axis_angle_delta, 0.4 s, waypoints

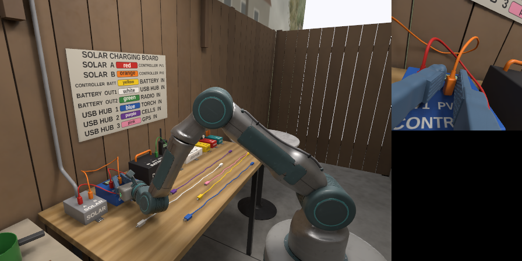R 714 243 75, 99 -10 -3, -10 -100 0, 17. Base. Camera -73 662 513, 64 -72 -27, -74 -67 0

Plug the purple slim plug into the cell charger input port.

position: -2.8 0.0 1.2; rotation: 0.90 -0.37 -0.21 0.1; gripper: 1.8
base: 0.0 0.0 0.0
